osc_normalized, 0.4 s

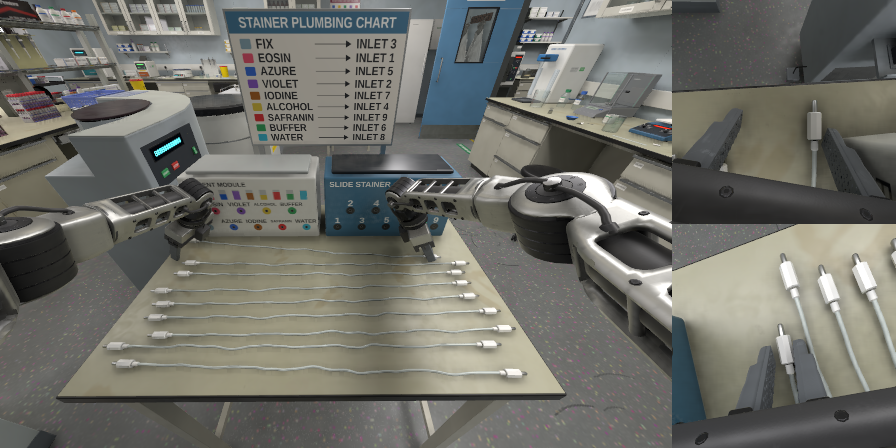R 580 -256 16, -5 -50 -87, -100 10 0, 19. L 613 420 17, 14 48 -87, 96 -28 0, 78. Base. Head 0 37. Camera 127 0 462, 80 0 -60, 0 -100 0

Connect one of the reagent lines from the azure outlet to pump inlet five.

[-0.001, 0.002, -0.002, 0.000, 0.000, 0.000, 1.00, -0.001, -0.002, -0.001, 0.000, 0.000, 0.000, 0.85, 0.000, 0.000, 0.000, 0.000, 0.000]
